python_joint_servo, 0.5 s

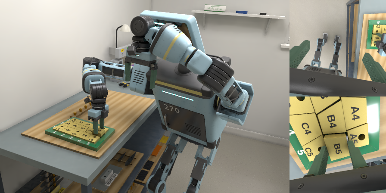R joints -46 114 72 127 -87 83 -42, 407 -294 904, 0 0 -100, -98 -21 0, 41. L joints 150 1 -73 69 -65 115 -102, 431 -35 1225, 1 0 -100, 0 -100 0, 110. Torso joints 382. Base. Camera 1132 492 1513, -76 -54 -37, -60 80 6
right.servo_j([-0.798, 1.998, 1.258, 2.212, -1.520, 1.454, -0.730])
right.gripper.move(0.041)
left.servo_j([2.619, 0.013, -1.280, 1.204, -1.129, 2.005, -1.773])
left.gripper.move(0.110)
torso.move(0.382)
base.move(0.000, 0.000, 0.000)

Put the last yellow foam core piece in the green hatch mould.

right.servo_j([-0.812, 1.998, 1.240, 2.208, -1.542, 1.433, -0.729])
right.gripper.move(0.040)
